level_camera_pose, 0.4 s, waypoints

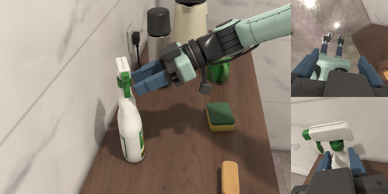R -39 358 554, -92 37 -13, -14 0 99, 42. L 185 308 -36, 0 100 0, -56 0 83, 94. Camera 564, -4 58 81, 100 7 0
R490589388408537487486500599042 L546577241500600500444500583094

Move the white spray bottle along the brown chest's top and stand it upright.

R488590388
